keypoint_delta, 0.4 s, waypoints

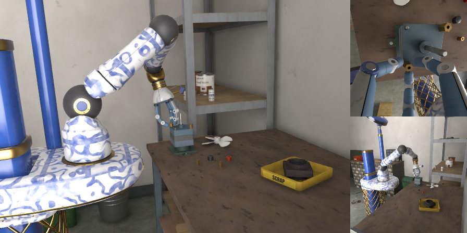R -32 302 1272, 26 95 -16, -27 -8 -96, 22, tips 0 -19 147, 17 10 146, -16 10 146. Base. Camera 420, -1 21 98, 100 5 0

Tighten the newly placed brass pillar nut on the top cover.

R500500500498500493502501507t500505500i496497500m504498500
